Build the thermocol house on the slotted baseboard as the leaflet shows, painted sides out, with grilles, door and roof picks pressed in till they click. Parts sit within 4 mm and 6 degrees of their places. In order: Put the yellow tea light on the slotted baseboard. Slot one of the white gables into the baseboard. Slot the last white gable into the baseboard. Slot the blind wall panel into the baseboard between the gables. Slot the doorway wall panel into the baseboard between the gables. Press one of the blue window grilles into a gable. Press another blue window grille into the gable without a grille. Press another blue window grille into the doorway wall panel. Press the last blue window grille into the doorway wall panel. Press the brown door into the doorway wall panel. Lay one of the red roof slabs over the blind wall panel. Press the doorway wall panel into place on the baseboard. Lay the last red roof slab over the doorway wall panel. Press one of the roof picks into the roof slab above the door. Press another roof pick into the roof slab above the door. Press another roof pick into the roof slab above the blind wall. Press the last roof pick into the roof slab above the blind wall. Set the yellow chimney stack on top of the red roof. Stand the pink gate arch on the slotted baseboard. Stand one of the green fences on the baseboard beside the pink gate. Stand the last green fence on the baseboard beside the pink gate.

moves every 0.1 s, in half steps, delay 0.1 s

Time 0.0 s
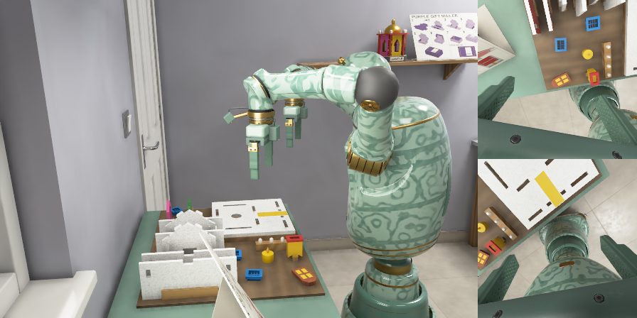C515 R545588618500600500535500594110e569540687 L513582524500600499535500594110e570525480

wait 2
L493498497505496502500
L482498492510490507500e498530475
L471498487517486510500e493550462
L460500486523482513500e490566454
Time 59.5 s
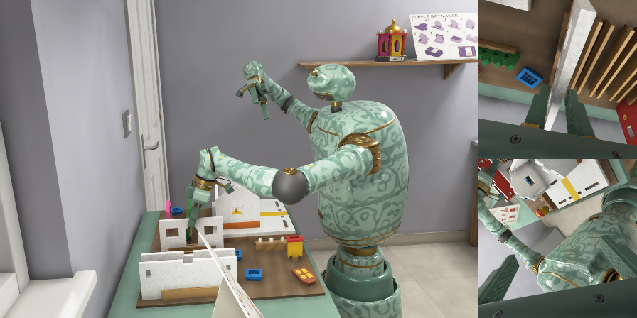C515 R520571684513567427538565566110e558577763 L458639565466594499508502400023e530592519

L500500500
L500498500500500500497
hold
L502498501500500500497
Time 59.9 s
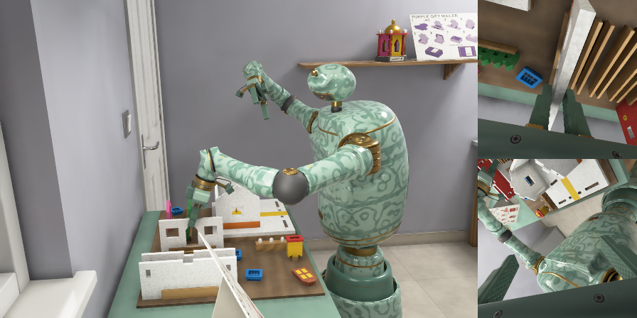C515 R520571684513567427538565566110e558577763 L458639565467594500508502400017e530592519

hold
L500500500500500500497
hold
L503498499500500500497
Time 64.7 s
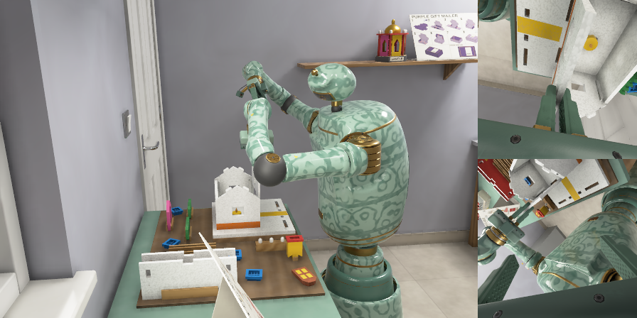C515 R520571684513567427538565566110e558577763 L511610621497593535400500492006e518589538

L503546499
L502554501
L500558500
L500558500
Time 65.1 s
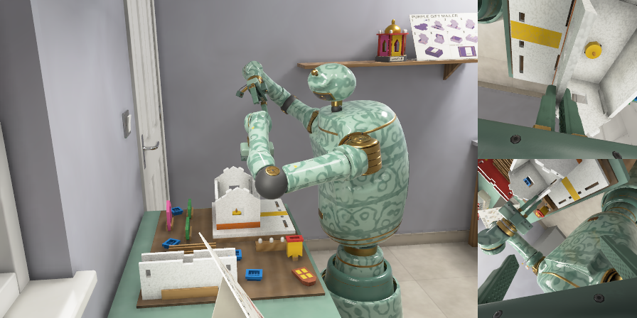C515 R520571684513567427538565566110e558577763 L511622621497594535400500492007e520598537

L503546499
L503532499
L500516500
hold
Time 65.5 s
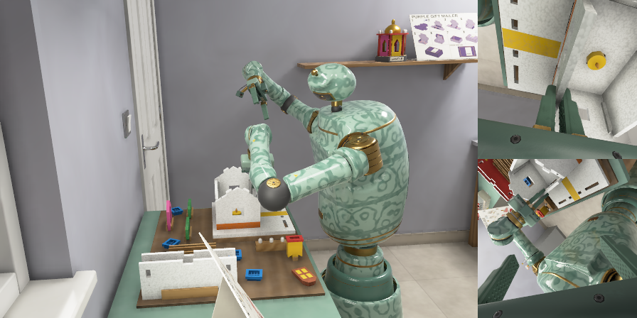C515 R520571684513567427538565566110e558577763 L511630621497594535400500492007e521604536

hold
hold
L498502504501500498500
L493504506504500495500
L494510504
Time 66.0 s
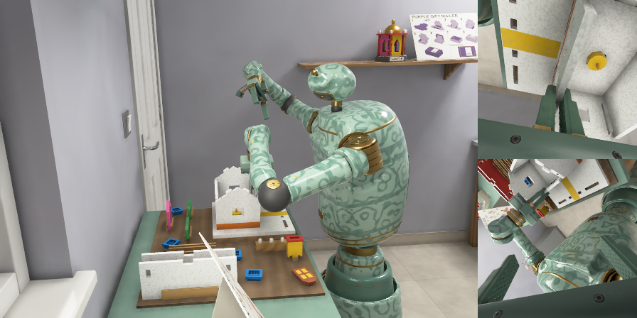C515 R520571684513567427538565566110e558577763 L510630622499593536400502492007e521606537

L500516500
L503518499
L502514501
L500508500
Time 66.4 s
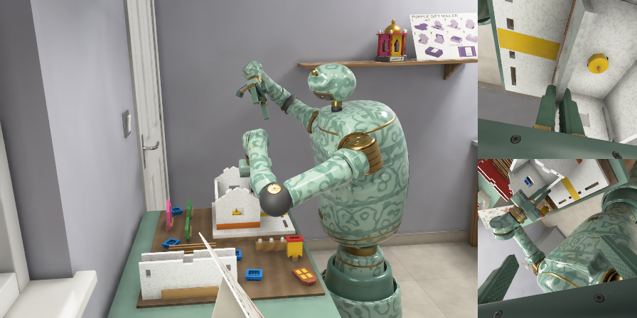C515 R520571684513567427538565566110e558577763 L510634622499593537400502492007e522608537

hold
hold
L503500499500500500515
hold
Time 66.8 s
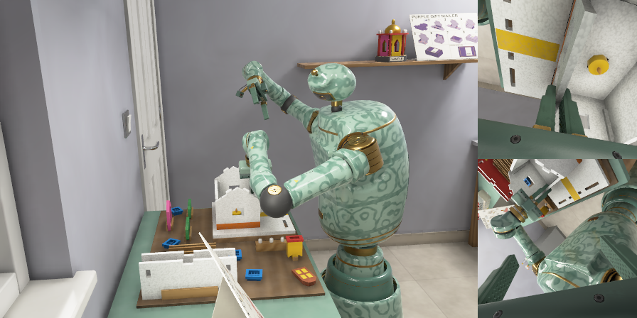C515 R520571684513567427538565566110e558577763 L510634622499593537400502492007e522609537

hold
hold
L500494500
L501478492
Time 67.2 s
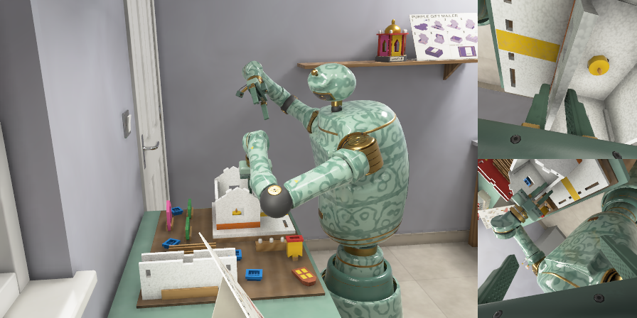C515 R520571684513567427538565566110e558577763 L510634622499593537400502492022e522609537

L501460483500500500514
L501446474498496499500
L498442466495486496500
L490452463492470490500
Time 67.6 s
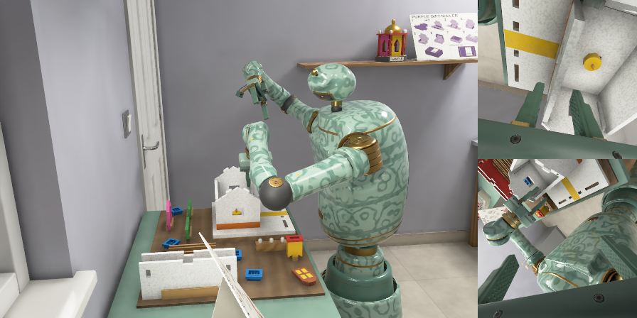C515 R520571684513567427538565566110e558577763 L510623617498593535401503487036e522599532

L483466460488456483500
L482476461488452483500
L484480467489454486500
L488484473491460487500
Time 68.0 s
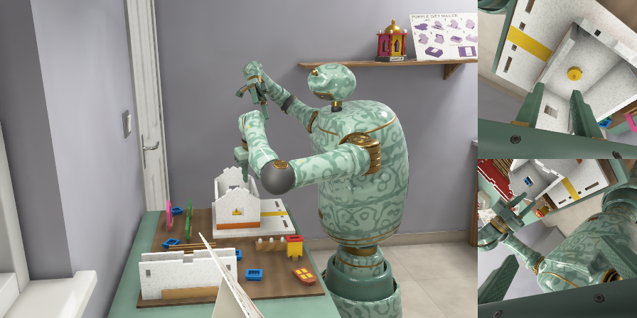C515 R520571684513567427538565566110e558577763 L506617608499596527412512453036e523586528

L488486477492466490500
L487488476491464491500
L486488474488460492500
L487490475488462492500
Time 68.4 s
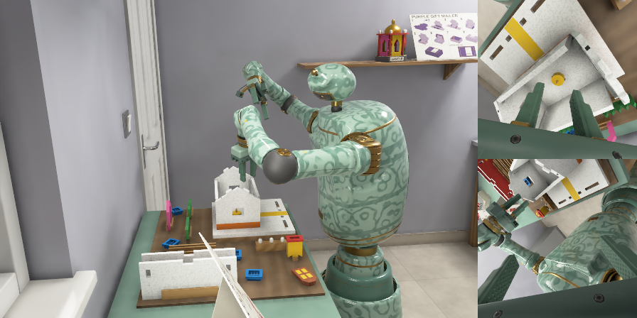C515 R520571684513567427538565566110e558577763 L503614603500598519431514429036e524578527

L488494477490464493500
L487496476492462494500
L485494476489460495500
L487496476489462495500
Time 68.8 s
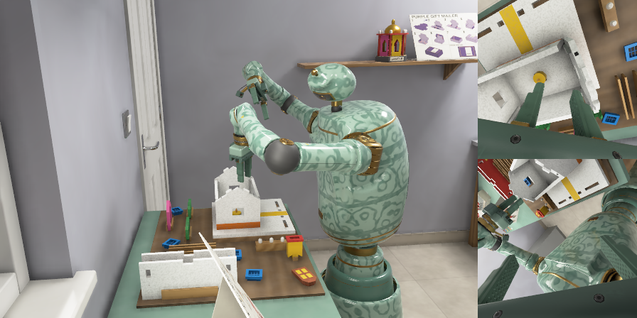C515 R520571684513567427538565566110e558577763 L500613598500599512455511411036e526572527

L488498479491464496500
L486502474490458498500
L483506470487452499500
L485520471487452499500
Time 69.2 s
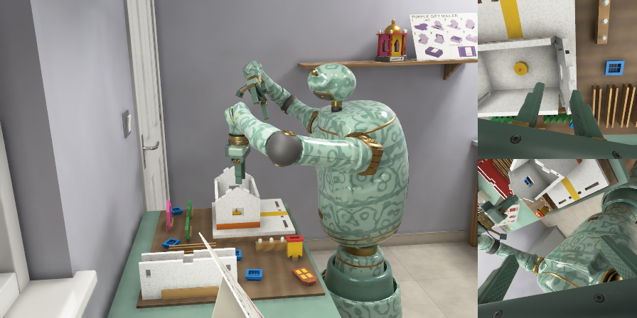C515 R520571684513567427538565566110e558577763 L497614592501600504487504401036e527567527

L487536475489458500500
L492542483494474499500
L498538495
L501522498
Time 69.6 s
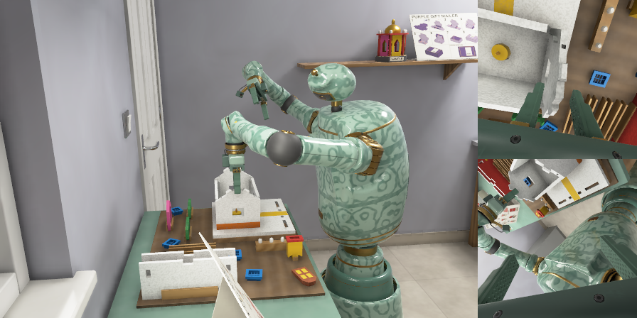C515 R520571684513567427538565566110e558577763 L495622588502600499508499400036e527569526

hold
L502498501500500500500
hold
hold
L501498507
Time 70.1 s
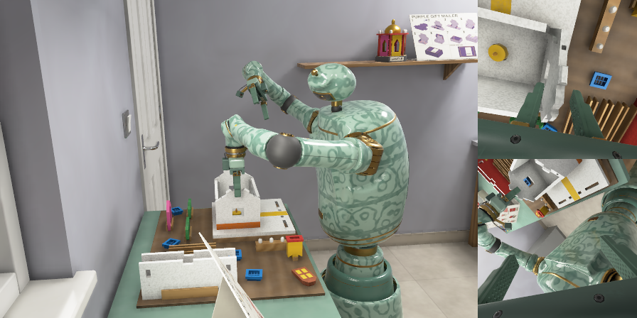C515 R520571684513567427538565566110e558577763 L495623588502600499508498400036e527570526

L501496513
L501496518
L501496518502500501500
L502494516
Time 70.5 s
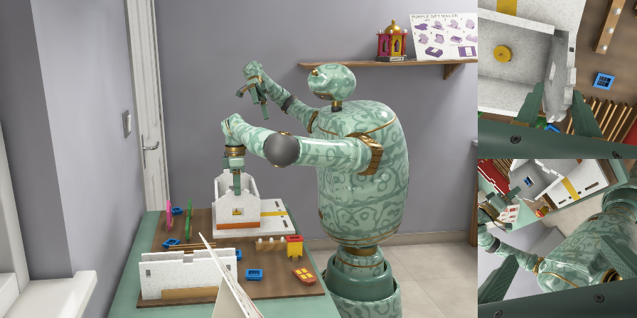C515 R520571684513567427538565566110e558577763 L495622592502600499508499400036e525569529

L502494514
L501496513
L500496515
L501496513
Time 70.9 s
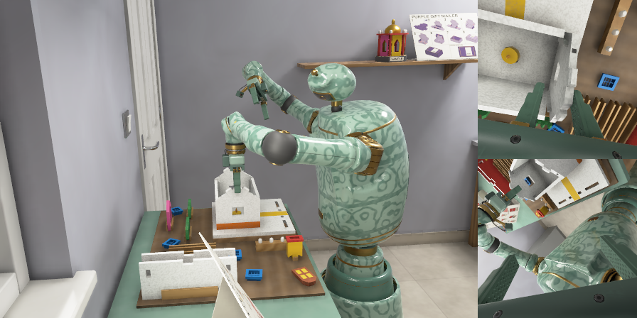C515 R520571684513567427538565566110e558577763 L495621595502600499507499400036e524568531

L501498512
L500498509
L500500509
hold
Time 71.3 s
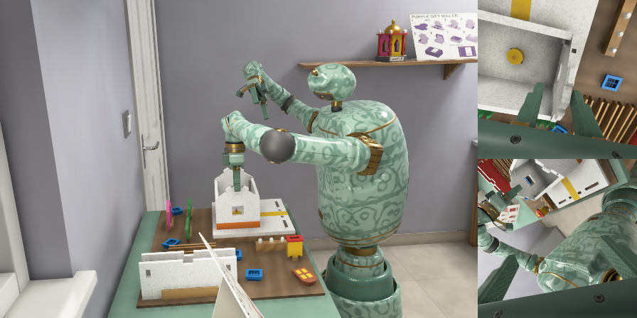C515 R520571684513567427538565566110e558577763 L495621598502600499508499400036e523568533

hold
L501498498
L502498496
L501496494
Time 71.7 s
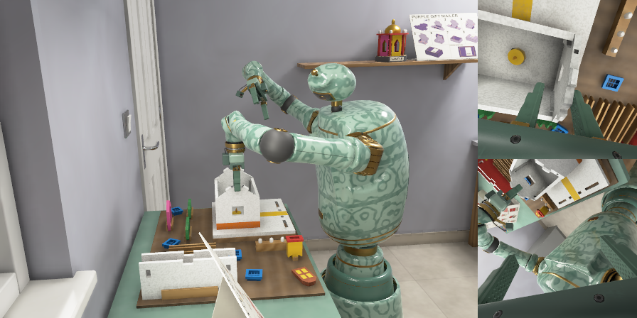C515 R520571684513567427538565566110e558577763 L495621598502600499508499400036e523568533

L502488490
L501470492
L501454498
L502454501
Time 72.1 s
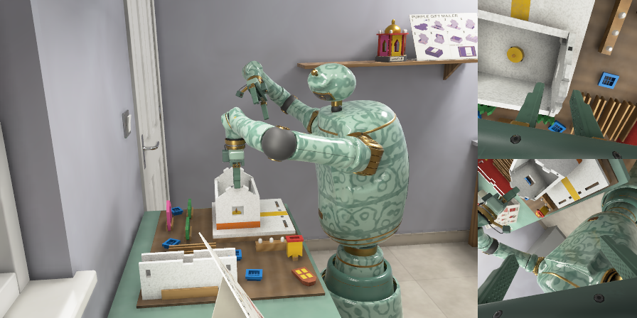C515 R520571684513567427538565566110e558577763 L495615596501600500507499400036e524564533

L502460501500498500500
L500478500
L500492500
hold
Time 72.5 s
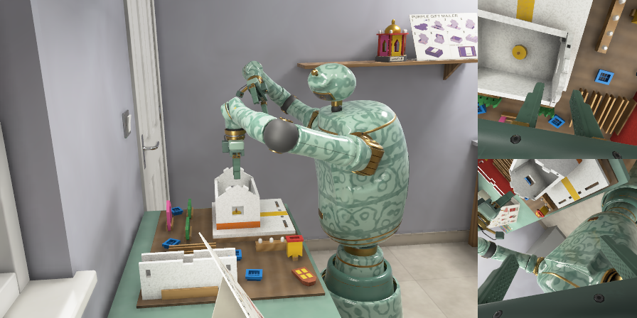C515 R520571684513567427538565566110e558577763 L495610596501600500508500400036e525561533

hold
L505500480496488500520
L508500462490474502500
L512502448485464504500
L514504440482458505500
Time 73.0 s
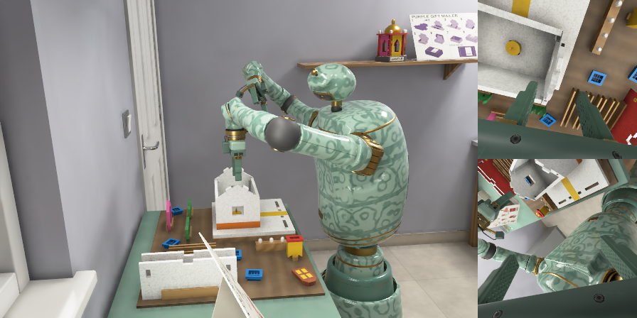C515 R520571684513567427538565566110e558577763 L495610592501600496518496402056e527559531

L512508444484460506500
L511510452486466507500
L510516454486466507500
L511520450485464509500
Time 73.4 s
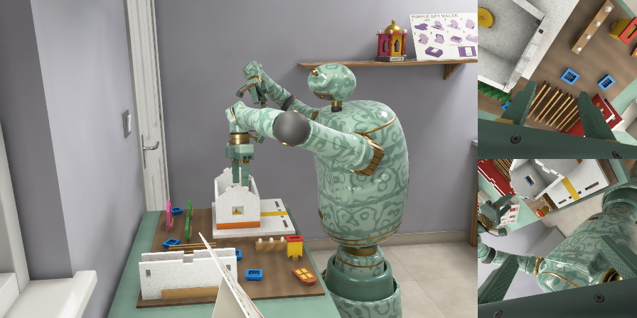C515 R520571684513567427538565566110e558577763 L498613579500599483549485414056e533554526

L511524450484464510500
L511524452484468510500
L511528452486468511500
L511532452486468511500
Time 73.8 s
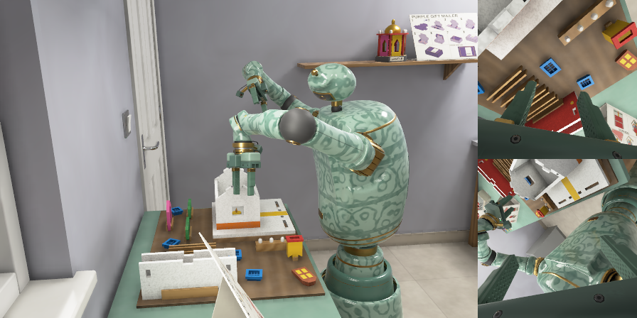C515 R520571684513567427538565566110e558577763 L501618568499596471571481432056e536553523

L510540448485466513500
L511544441486464516500
L512554431485462519500
L512562424482460520500
